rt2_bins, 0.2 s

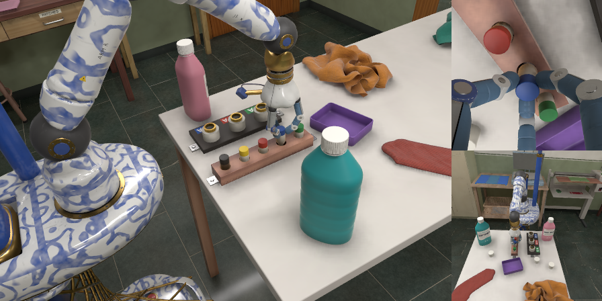R 536 -64 75, 0 1 -100, 88 48 1, 19, tips 0 -17 146, 16 9 146, -15 9 146. Base. Camera 120 -693 669, 29 70 -65, 88 -46 -11

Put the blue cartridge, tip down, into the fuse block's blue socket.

0 123 134 152 128 126 128 247 128 128 128 128 128 128 127 128 129 128 128 128
